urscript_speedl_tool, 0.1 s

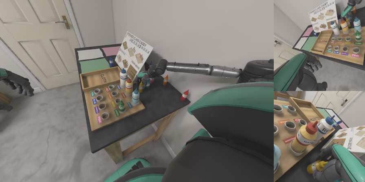R 57 430 473, 1 100 1, -72 0 69, 25, tips 14 25 124, 21 66 126, 4 65 125, -12 59 122, -28 61 109. L -348 239 176, 0 100 1, -18 1 -98, 42, tips 15 -18 125, 22 -75 126, 4 -75 125, -12 -75 122, -28 -78 109. Base. Head -35 40. Camera 485, 5 71 70, 100 -7 0

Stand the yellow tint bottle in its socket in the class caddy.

speedl(in_tool([-0.001, 0.000, -0.049, 0.00, 0.00, 0.00]), a=5) # right
rq_move(229) # right
set_thumb([0.000, 0.000, 0.000]) # right
set_index([0.000, 0.000, 0.000]) # right
set_middle([0.000, 0.000, 0.000]) # right
set_ring([0.000, 0.000, 0.000]) # right
set_little([0.000, 0.000, 0.000]) # right
speedl(in_tool([0.000, 0.000, 0.000, 0.00, 0.00, 0.00]), a=5) # left
rq_move(144) # left
set_thumb([0.000, 0.000, 0.000]) # left
set_index([0.000, 0.000, 0.000]) # left
set_middle([0.000, 0.000, 0.000]) # left
set_ring([0.000, 0.000, 0.000]) # left
set_little([0.000, 0.000, 0.000]) # left
set_base([0.000, 0.000, 0.00])
set_head([0.00, 0.00])
